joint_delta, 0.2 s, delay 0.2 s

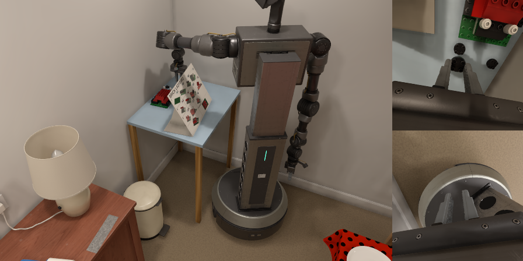R joints -3 7 -122 24 -2 -15 58, -71 -235 450, -16 0 -99, -89 43 15, 20. L joints 79 56 -106 83 -65 -3 90, 496 482 892, 0 0 -100, 45 89 0, 24. Torso joints 848. Base. Camera -1472 482 2042, 77 -5 -63, -6 -100 0

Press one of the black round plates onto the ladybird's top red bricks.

L480662496605528478449489 B500500500
